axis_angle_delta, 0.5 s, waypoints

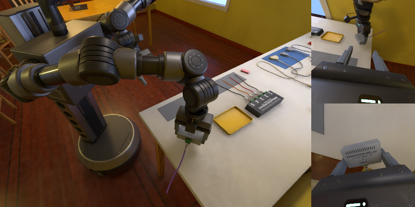R 680 -178 66, -1 -4 -100, 100 -8 0, 90. L 491 -56 202, 75 -52 -41, -59 -80 -8, 60. Camera 680 -495 556, -26 64 -72, 94 33 -5

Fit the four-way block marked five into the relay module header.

right position: 0.3 -0.2 -4.5; rotation: -0.10 0.03 1.00 8.0; gripper: 8.0
left position: 0.0 0.0 0.0
